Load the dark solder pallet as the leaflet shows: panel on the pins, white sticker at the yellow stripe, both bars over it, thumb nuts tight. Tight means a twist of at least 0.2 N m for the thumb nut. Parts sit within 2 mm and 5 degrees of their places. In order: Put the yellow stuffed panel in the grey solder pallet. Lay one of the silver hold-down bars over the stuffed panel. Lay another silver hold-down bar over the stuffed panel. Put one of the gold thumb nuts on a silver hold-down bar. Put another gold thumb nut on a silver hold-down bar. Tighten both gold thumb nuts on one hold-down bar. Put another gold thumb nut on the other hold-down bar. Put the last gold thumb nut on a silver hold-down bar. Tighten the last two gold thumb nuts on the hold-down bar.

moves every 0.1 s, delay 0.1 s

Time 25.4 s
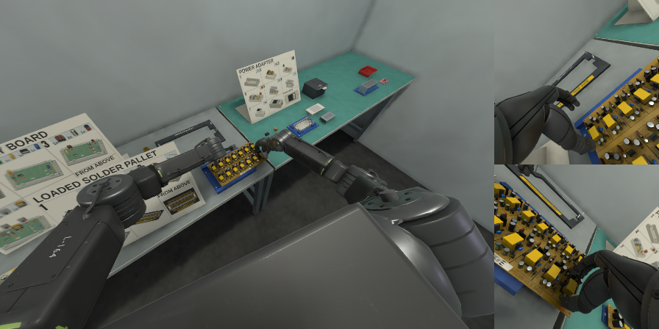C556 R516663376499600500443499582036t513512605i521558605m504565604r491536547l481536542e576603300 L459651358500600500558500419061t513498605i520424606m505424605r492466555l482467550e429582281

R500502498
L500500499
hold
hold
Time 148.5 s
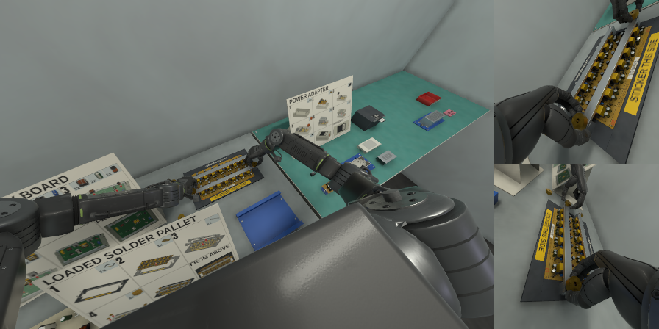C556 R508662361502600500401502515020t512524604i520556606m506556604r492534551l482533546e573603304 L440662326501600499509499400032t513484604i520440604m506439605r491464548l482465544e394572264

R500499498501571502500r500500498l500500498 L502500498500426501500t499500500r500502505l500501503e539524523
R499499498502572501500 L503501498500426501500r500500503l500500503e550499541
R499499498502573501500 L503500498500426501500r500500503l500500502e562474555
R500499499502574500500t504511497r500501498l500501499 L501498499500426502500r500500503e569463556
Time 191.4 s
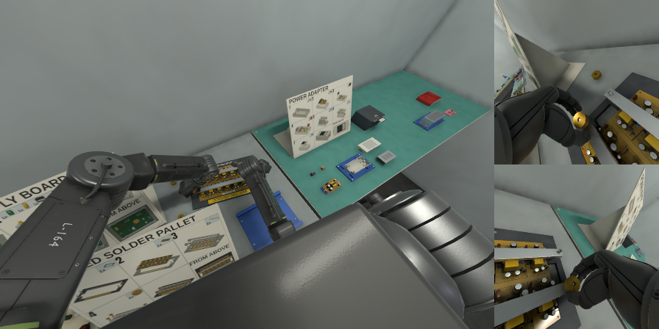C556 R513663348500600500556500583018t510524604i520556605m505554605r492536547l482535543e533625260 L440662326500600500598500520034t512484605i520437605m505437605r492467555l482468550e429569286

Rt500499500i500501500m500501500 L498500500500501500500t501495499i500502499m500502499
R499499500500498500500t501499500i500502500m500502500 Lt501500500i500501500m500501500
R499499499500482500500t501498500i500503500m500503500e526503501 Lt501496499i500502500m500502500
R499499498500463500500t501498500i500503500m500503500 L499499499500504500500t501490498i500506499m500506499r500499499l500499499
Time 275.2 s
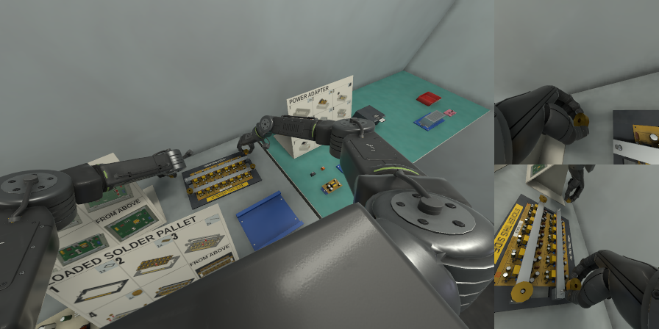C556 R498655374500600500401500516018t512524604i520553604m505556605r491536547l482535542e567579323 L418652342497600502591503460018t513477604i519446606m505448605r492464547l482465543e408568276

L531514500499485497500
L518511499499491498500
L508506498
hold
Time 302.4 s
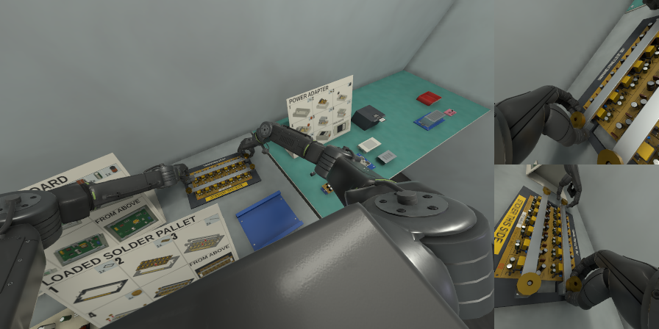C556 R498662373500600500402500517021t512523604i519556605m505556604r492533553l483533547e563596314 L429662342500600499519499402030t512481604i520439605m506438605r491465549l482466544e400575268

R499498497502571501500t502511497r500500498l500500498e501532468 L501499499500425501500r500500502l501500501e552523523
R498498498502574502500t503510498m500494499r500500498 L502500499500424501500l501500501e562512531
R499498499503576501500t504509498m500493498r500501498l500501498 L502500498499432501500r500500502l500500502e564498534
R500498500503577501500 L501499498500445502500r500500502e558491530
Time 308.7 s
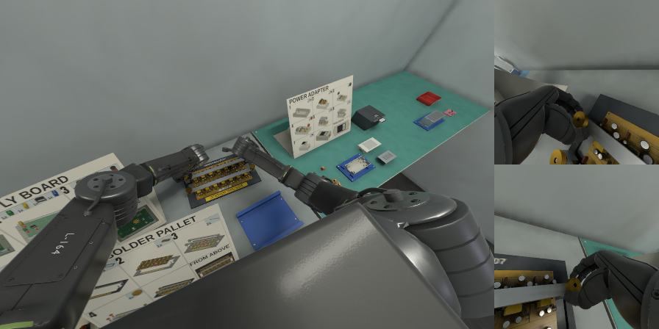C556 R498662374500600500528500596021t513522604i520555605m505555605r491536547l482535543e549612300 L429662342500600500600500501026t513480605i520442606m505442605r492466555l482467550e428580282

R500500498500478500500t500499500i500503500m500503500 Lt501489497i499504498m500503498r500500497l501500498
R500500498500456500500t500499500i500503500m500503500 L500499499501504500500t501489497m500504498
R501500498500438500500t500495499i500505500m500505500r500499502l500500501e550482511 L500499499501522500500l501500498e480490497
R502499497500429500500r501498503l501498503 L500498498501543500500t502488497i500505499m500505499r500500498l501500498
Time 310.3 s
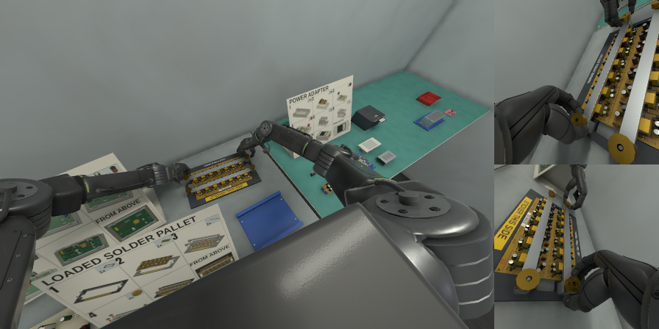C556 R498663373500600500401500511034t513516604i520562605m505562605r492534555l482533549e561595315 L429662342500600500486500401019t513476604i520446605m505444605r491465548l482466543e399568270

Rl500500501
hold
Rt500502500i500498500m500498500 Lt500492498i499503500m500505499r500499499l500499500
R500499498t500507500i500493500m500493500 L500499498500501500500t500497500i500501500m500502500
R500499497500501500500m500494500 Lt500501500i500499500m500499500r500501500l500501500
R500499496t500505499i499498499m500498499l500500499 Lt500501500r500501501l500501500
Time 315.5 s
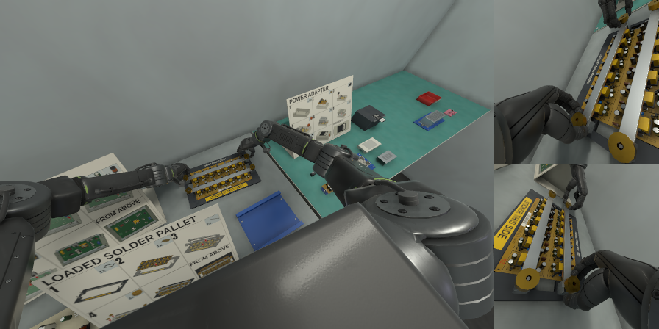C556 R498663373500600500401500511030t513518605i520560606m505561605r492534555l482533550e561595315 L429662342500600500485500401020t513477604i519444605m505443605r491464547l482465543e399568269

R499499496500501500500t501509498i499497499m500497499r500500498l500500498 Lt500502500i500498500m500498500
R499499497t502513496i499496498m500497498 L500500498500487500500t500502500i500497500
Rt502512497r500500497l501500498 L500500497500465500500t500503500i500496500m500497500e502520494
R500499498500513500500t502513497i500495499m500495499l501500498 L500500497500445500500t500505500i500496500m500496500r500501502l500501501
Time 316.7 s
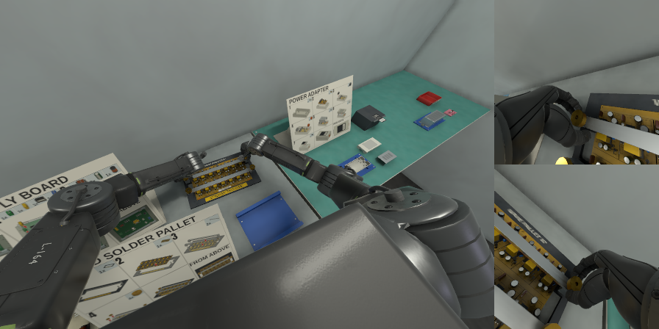C556 R498663372500600498466502594019t512524604i520555605m505557605r492534549l482533544e565606304 L429663342501600500597499477034t513484605i520438605m505438605r492466553l482467549e418582276

R500498502502556499500 Lr500500502
R500498502502537499500m500494498r500501499l500501499
R500498502501521499500
L500499499500499500500
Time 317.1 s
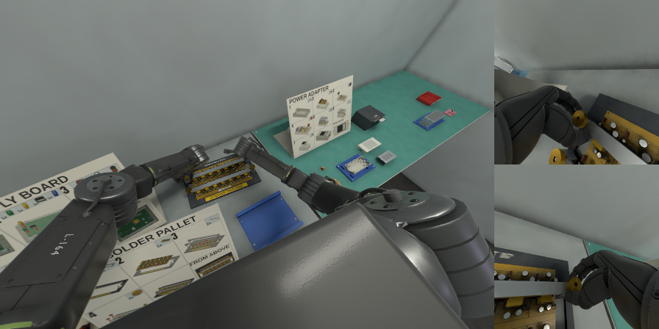C556 R498663373499600500523500597019t513523604i520554605m505555605r492534548l482534543e552612300 L429662342500600500600500501034t513484605i520438605m505438605r492466555l482467550e428580281

hold
Rt501512497r499501499
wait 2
Rt500506498i500498499m500497499 L499499499t500494500i500505500m500505500
R501499500500501499500t501500500i500501500m500499500r501500500 L498499500500501500500t500489500i500510500m500510500
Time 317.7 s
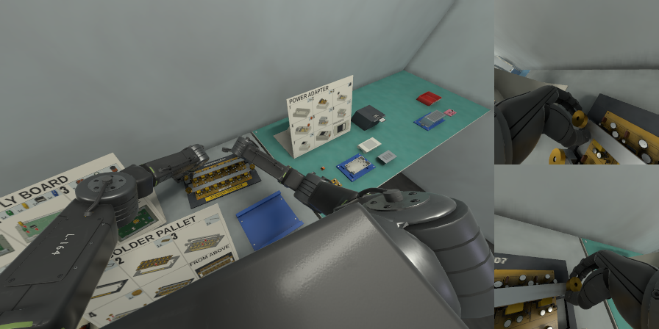C556 R498663373500600500528500596019t512523604i520554605m505555605r491535547l482535543e549612300 L429662342500600500600500501034t513484605i520438605m505438605r492466556l482467550e428580281

Rt500499500m500501500 Lt500496499i500501500m500501500
R501499499500497500500t500499500i500502500m500502500 Lt500493498i500502499m500502499r500500498l500500499
R500499498500478500500t500499500i500503500m500503500 Lt501489497i499504499m500503498l501500498
R500499498500456500500t500498500i500503500m500503500 L499499499500504500500t501488497i499505499m500505499r500500497e499496501
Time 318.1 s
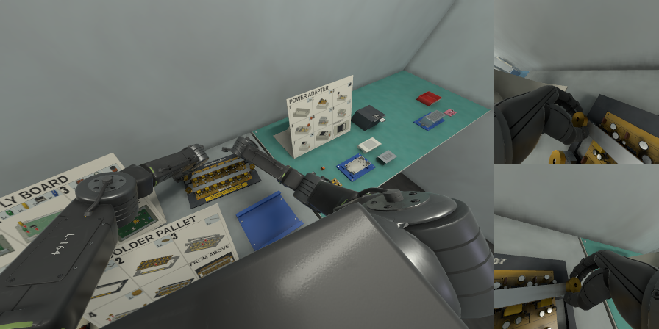C556 R498662374500600500528500596023t512520604i520555605m505556605r492535547l482535543e549612300 L428662342500600500600500501023t513478604i520443605m505442605r492466555l482467550e428580281

R500499497500438500500t500496500i500505500m500504500r500499503l500500502 L499498499501522500500m500504499l501500498e480489499
R501499497500429500500t500496500i500505500m500504500l500499503 L500498499501544500500t501488497i500504499m500504499r500500498l501500498
R501499497500425501500r500498504l501498503 L500499497500561500500m500505499r500500498l500500498
R502498498500424501500t500499500r499499505l500499504 L500499496500570499500i500504499r500500498l500500498e442489476
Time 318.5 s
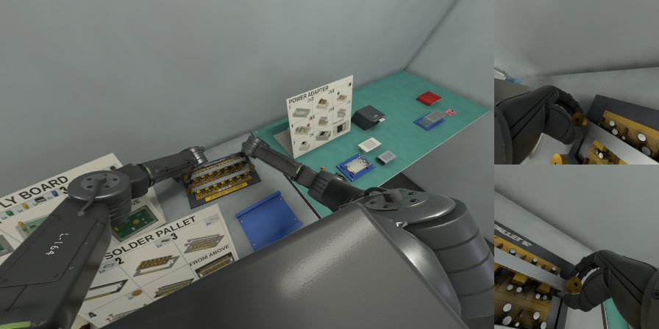C556 R498663373501600499476501597032t512517604i520561605m505561605r492534549l482534545e560609302 L428662343499600500599501484020t513476604i519445605m505444604r492466552l483467547e423578281

R503498500500426502500 L499499495500573499500r500500498l500500498e444490472
R503496503500429502500l500500503 L499499496500573499500t499488497r500500498
R501495504501441503500r500500501 L499499496501573500500t498489497r500500498l500499498
R498495502501454504500r500500501 L499499496500572500500
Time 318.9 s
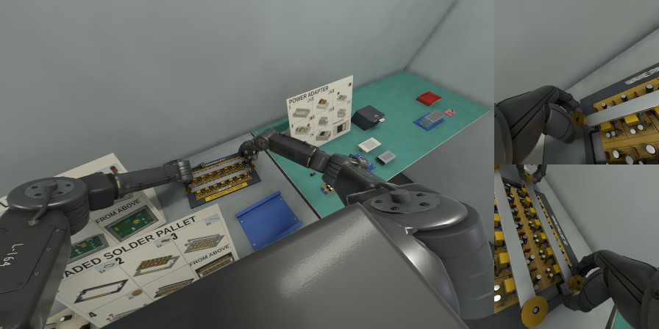C556 R498664372503600499419503558034t512516604i520563605m505562605r491533554l482533548e567598311 L428663343500600500569500428019t515476604i520445605m505444605r492467550l482467545e407574274

R497496500500471503500 L499498496501562500500
Ri500497500 L500498497501548499500r500499499l500499499e491487498
L501498497501530499500
Ri500500501
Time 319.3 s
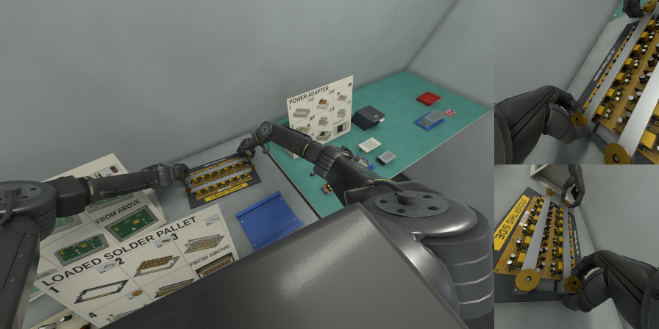C556 R498663373500600500401500513034t512516604i520563605m505562605r491533555l482533550e561596314 L429663342499600500498500400019t514476604i520445605m505444605r492466548l482466543e400569270

hold
Lr499499499l500499500
Lt499492498i499503500
Lt499494498m500504498
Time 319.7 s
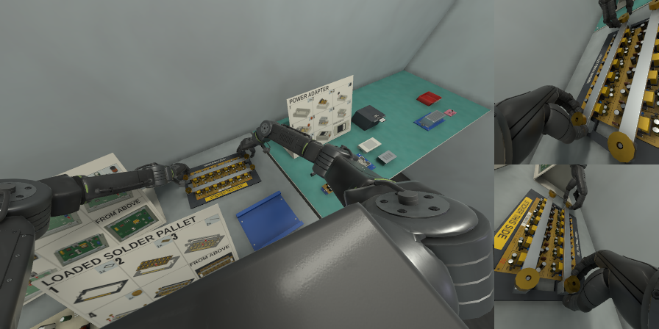C556 R498663373500600500401500511034t512516604i520563606m505562605r491533555l482533550e561596315 L429662342500600500485500401019t513475604i520444605m505443605r491465547l482465543e399568270

Rt500502500i500496499m500499500 Lt499495499i500502500r500499500
R500499497t500508500i500493499m500493500 Lt500498499i500501499m500502499
R499499496500501501500t500511500i500494500m500489501 L500499498500501500500t501500500i500500499m500500501r500501500
Rt500504500i500496500m500496500 Lt500501500i500499500m500499501r500501500
Rt500498500i500496500m500495500 L501499498500499500500t500502500i500498500m500498500
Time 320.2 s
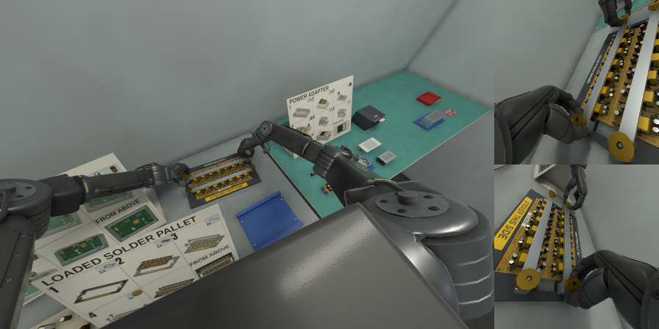C556 R498663373500600500401500511023t512521605i520557605m505556605r491533555l482533550e561596315 L429662342500600500484500401021t513477604i520444605m505442605r491465547l482465543e399567270

Rt501504499i500499500m500498499 L501500498500481500500t500502500i500497500m500498499
R500499498500502499500t502510498i500498499m500496499r500501499l500500499 L501500498500458500500t500505500i500495500m500496499r500500501l500501501
R501500498500519499500t502512497i499497499r500500497l501500498 L500500498500440500500t500505500r500500503l500500502e510532495
R501500497500540499500t502511498 L499499498500431500500r500501503l500501503
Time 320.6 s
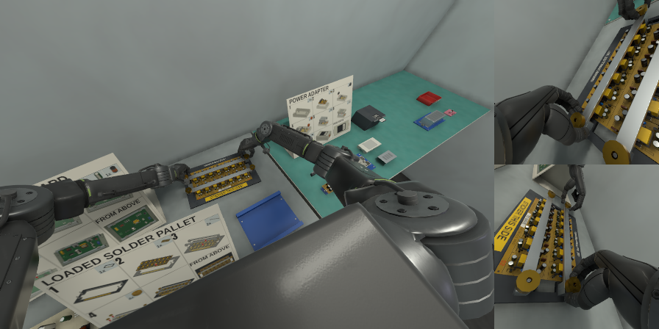C556 R498663373500600500401500513021t511521605i520555605m505554605r491534555l482533549e562596314 L429663342500600499507499400029t513480604i520439605m505439605r491465548l482465543e399570268

R501500496500558499500m500496498r500500498l501500498e523515478 L500498498501427501500t500503500r500501505l501502505
R500499495501568501500t503511498i500495499m500494498r500500498l500500498e513526471 L501499498501426501500
R499499496502572501500t503511497m499493497r500500498 L502499498500425501500r500500503l500500502e554520525
R498498498503575501500t504512497i499494498m499492497r500500498l500500498 L502500498499425501500r500500502l500500502e564509531
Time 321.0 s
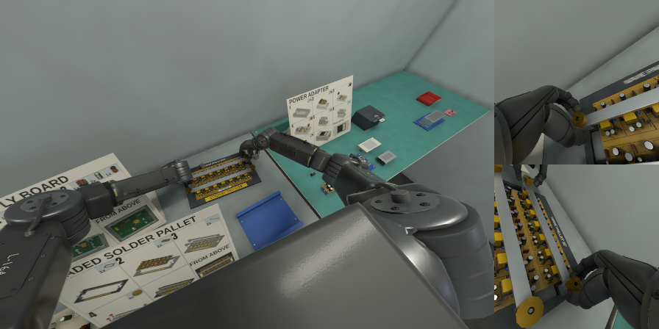C556 R499663372502600498418503557020t511523604i520555605m506555605r492534552l482533547e568599310 L429663342501600500567500426033t513483604i520438605m505437605r492467553l482467548e406579271

R498498499503576501500r500500498 L501499498499436501500e562499531
R498498500503576500500r500500498l500501498 L499498498500450502500r500500501e553493526
R499498501503565500500 L498497499500469502500
R499498502502551499500 L498497499500483501500r500500501
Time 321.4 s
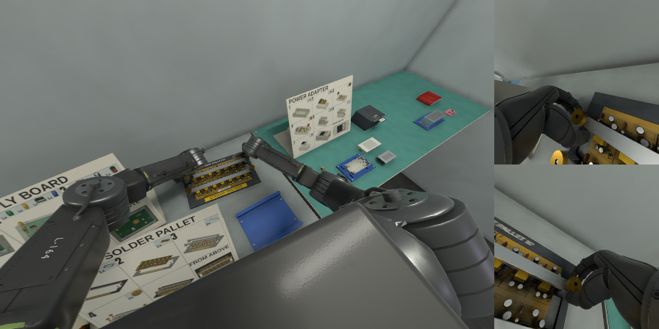C556 R498663372500600498491502600020t511522604i520555605m505554605r492533549l482534544e559610301 L429663342500600500600500492034t513484604i520438605m505437605r492467555l482467550e423581279

R499498502502532499500m500494498r500501499l500501499
hold
R500498501
hold
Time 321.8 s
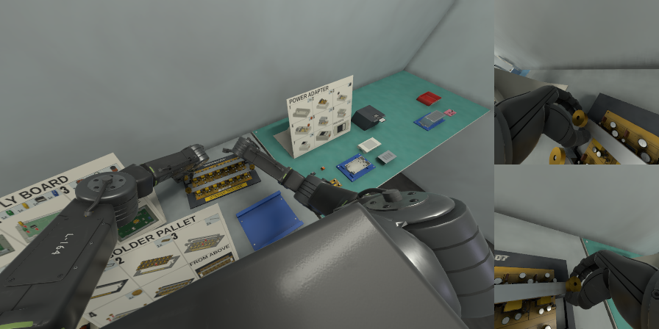C556 R498663373500600500526500596020t512522604i520555605m505554605r492534548l482535543e549613299 L429662342500600500600500502034t513484604i520438605m505437605r492467556l482467550e428580281

Rr500501499
hold
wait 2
R500498500500501500500t501510498i500497499m500497499r500501500 L498499500
Rt500503500i500499500m500499500r500501500 L496499501t500498500i500502500m501502500
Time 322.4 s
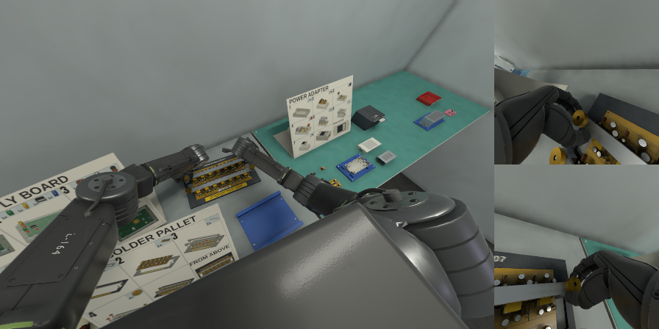C556 R498663373500600500527500596019t512522604i520555605m505553605r492535547l482535543e548613299 L429662342500600500600500502034t513484604i520438605m505437605r492467556l482467550e428580281

R500498500500502500500t500499500i500501500m500501500r500499500 L496499501501501500500t500492500i500507500m501508500
R500499500500498500500t500499500i500502500m500501500r500499500 Lt500494500m500506500
R500499499500478500500t500499500i500502500m500502500 Lt500495500i500502500m500501500r500500499
R500499498500456500500t501499500i500503500m500503500e539491506 L500499498500501500500t500491498i499503499m500502499r500500498l500500498
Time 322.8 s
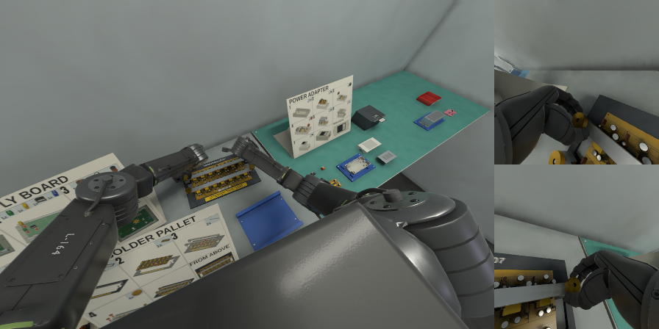C556 R498663373500600500528500596023t512519605i520556605m505554605r492535547l482535543e548613299 L428662343500600500600500501023t513479604i520443605m506443605r492467556l482467550e428580281

R501499498500437500500t501496499i500505500m500507500r500500501l500500501 L500499498t501490498m500503499r500500497l501500498
R502499497500428501500r500499503 L500499498500504500500t501489497i499503499l501500498
R502499497500425501500t500498500i500503500m500505500l501498504 L499499499500522500500i500503499m500503499r500500498l501500498e481490498
R502498498500425502500i500502500r500499506l500499503 L499499498500543500500t501489497i500505499m500505498r500500498
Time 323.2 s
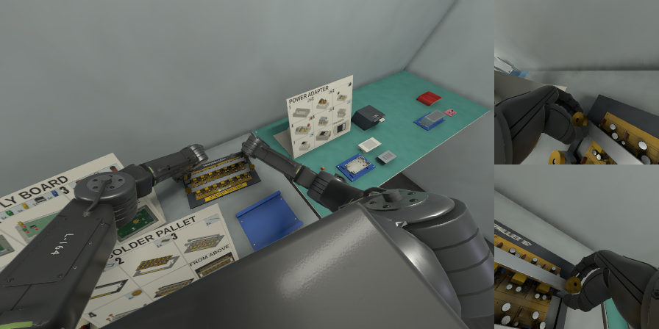C556 R498663373501600499485501599030t512517604i520560605m505559605r492535548l482535544e560609301 L428662343500600500600500500021t513477604i519444605m506443605r492467553l482467548e428580281

R503498500500426502500 L499500497500560500500r500500498l500500498
R502496502501429502500m501500500l500500501 L499499496500568500500r500500498l500500498e446482480
R500495504501440503500l500500501 L499499496500572499500t499489497r500500498e449483479
R498495502501454504500r500500501l500500501 L499499496500573499500t498489497m499504499r500500498l500499498e452486475
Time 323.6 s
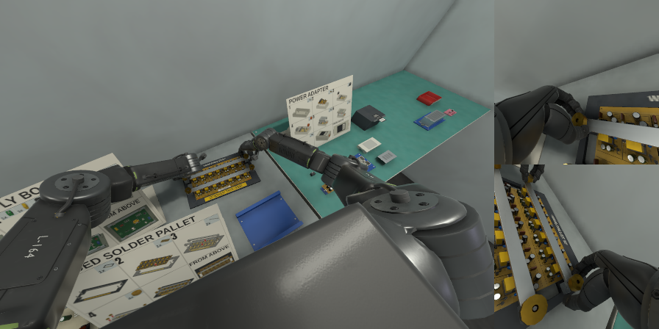C556 R498664372503600499414503550035t512516605i520563605m505563605r492533554l482534547e567599310 L428663343499600500587501451019t515477604i520446604m506444604r492467551l482467546e415575278

R497496500500472503500l500500501 L499499496500574499500r500499498e459487476
R498497498500485502500i501498501l501499502 L499499496500573499500e467489478
L500498496501563500500e479490487
Ri500499500 L501499497501548499500e490491495
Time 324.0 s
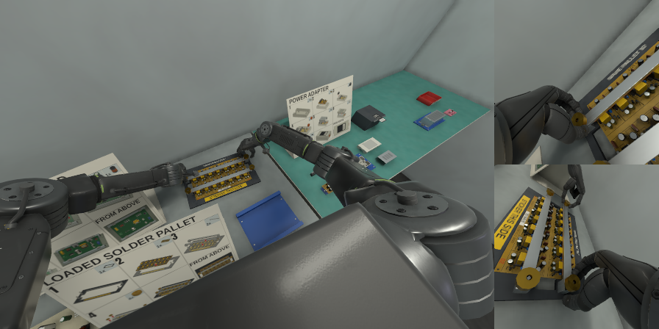C556 R498663373500600500401500513034t512516605i520563605m506562605r492533555l482533549e561596314 L428663342500600499528499404019t514476604i520446604m505444604r492466548l482466544e402570271

Rl500500501 L501499498501530499500
Lt497491497r500499499l500499499
R500499499i500501500
hold
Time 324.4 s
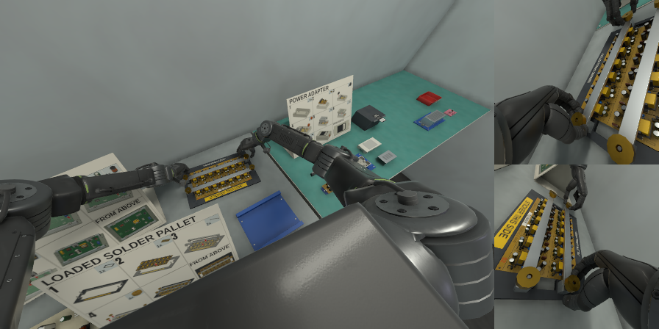C556 R498662373500600500401500511034t512516605i520562605m506562605r492533555l482533550e561596314 L428662342500600500486500401019t513475604i520445605m504443605r492466548l482466544e399568270

hold
Lm501506498r499499499
Rt500503500i500498500m500498500 Lt499492498i499503499m501505499r500499500
R499499497t500509500i500492500m500492500 Lt500497500i500501500m500502500
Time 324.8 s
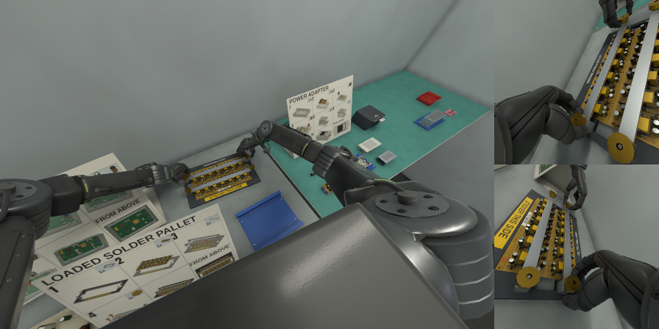C556 R498663373500600500401500511034t512516605i520563605m506562605r492533555l482533550e561596315 L428662342500600500485500401019t512476604i520445605m505443605r492465547l482465543e399568270

R498499496500501500500t500504500i500496500m500496500 L500499499501501500500t500501500i500499500m499500500r500501500
R498499496t501507498i500497499m500497499r500501499l500500499 Lt500501500i500499500m499499500r500501500
Rt500500499i500496500m500497500r500501500l501500500 L500500498500499500500t500501500i500498500m500498500
Rm500496500l501500500 L501500498500480500500t500502500i500497500m500497500
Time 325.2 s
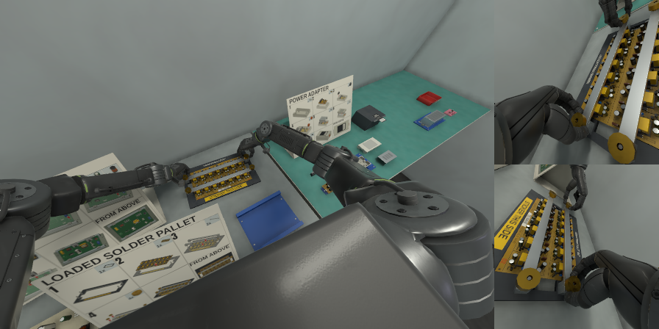C556 R498663373500600500401500511023t512521605i520557605m506557605r492534555l482533550e561596314 L428662342500600500484500401022t513478604i520444605m504443605r492465547l482465543e399568270

R499499498500503500500t501499500i500496500m500496500 L501500498500458500500t500504500i500496500m500496500e503524493
R500499498500520499500t501503500i500500499m499500500 L500499497500440500500m500498500
R501500498500540499500t501509498i499499499m500499499r500500499l500500499 L499498498500431501500t500504500i500497500m500498500r500501503l500501501
R501499497500558499500t502514497i499497499m500497498r500500497l500500498e522515478 L500498498501428501500l500502504e534527514
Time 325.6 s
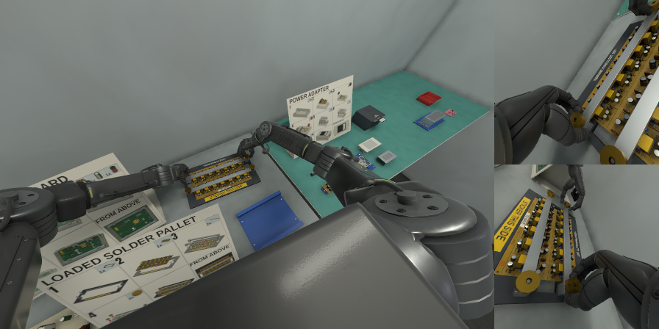C556 R498663373500600500401500516022t512520604i520554605m505554605r492534555l483533550e562596314 L429663342501600499516499401029t513481604i520441605m504439605r492465547l482465543e400573268

R500499496501567501500i499495499m500496498 L502499498500426501500i500498500m501499500r500501506l500501503
R499498497502572501500i499494499m499494498l500500498 L502500498500425501500e555520526
R498498498503575501500t504510498r500500498l500500498 L502500498499425501500l501501503e564510531
R498498499503576501500t505510498m500493498r499500498 L501499498499436501500t500501500r500500502e562500531
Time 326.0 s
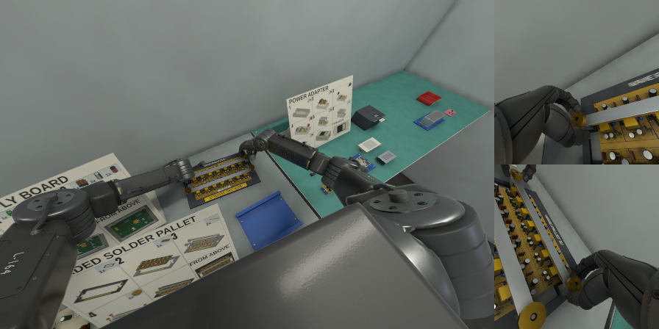C556 R498663372501600498430502571019t510524604i520555605m505556605r492534552l483533548e567602307 L428663342501600500580499440033t512483604i520438605m505438605r492467553l482466546e410581272

R498498500503576500500i499493498r499500498l500500498 L499498498500450502500e554494526
R499498501503565500500 L499497499500469502500l500500501
R500498502502550499500i499494498m500495498r500501498l500501498 L498497499501483501500r500499501l500500501
R500498502502532499500
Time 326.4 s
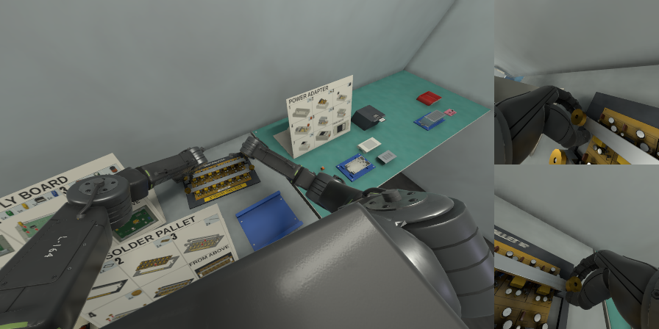C556 R497663372500600499500501600019t511522604i520554605m505554605r491534550l482533546e555612299 L428663342500600500600500495034t512484604i520438605m506438605r492467555l482468549e426581280

R500498501501517499500
Rt504513497i500495499r500501498l500501499
hold
hold
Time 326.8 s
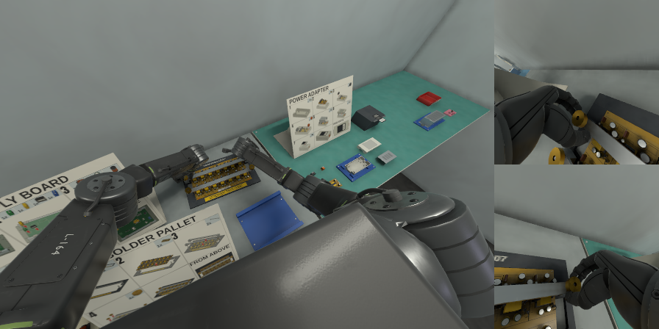C556 R498663373500600500527500596019t512522604i520554605m505554605r492535548l482534544e548613299 L428663342500600500600500502034t512484604i520438605m505438605r492466556l482468549e428580281

hold
R500498501500501500500t502508498i499497499m500498499 L498499499
Rt500501500i500499500m500499500 L496499500t500498500i500501500m500502500
Rt500499500i500501500m500501500 L496499500500501500500t500492500i500507500m500508500
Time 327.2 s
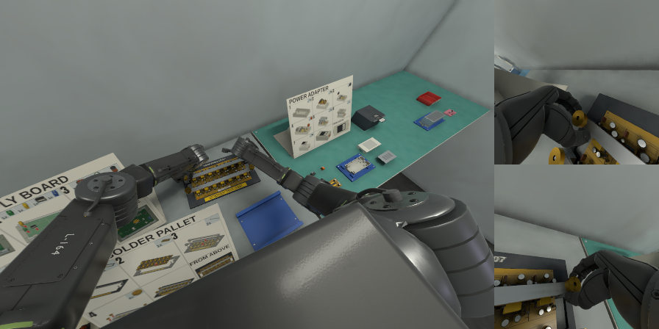C556 R498663373500600500528500596020t512522604i520554605m505554605r492536547l482535543e548613299 L428663342500600500600500502034t512484604i520438605m505438605r492466556l482468549e428580281

R500499500500497500500t500499500i500502500m500502500 Lt500494500i500506501m500506500
R500499499500478500500t500499500i500503500m500503500 Lt501495499i500501500m500502499r500500499
R500500498500456500500t501499500i500503500m500503500 Lt501491498i499503499m500503498r500500497l500499498
R501499498500438500500t501496500i500506500m500506500r500500501l500500501 Lt501488497i499504499m500504498l501500498
